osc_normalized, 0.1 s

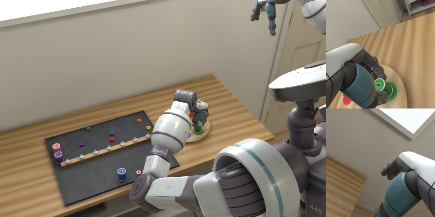R 695 -401 531, 0 0 -100, 99 -14 0, 119, tips 21 -14 152, 30 130 154, 6 130 155. L 702 -108 68, 0 1 -100, -48 88 0, 24, tips 21 -37 153, 33 -80 154, 9 -81 154. Camera -356 694 1272, 66 -38 -64, -49 -87 1

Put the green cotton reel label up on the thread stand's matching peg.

[0.000, 0.000, 0.000, 0.000, 0.000, 0.000, -1.00, 0.000, 0.000, 0.000, 0.000, 0.000, 0.000, 0.000, 0.000, 0.000, 0.000, 0.004, -0.015, 0.000, 0.000, 0.000, 0.86, 0.000, 0.000, 0.000, 0.000, 0.000, 0.000, 0.000, 0.000, 0.000]
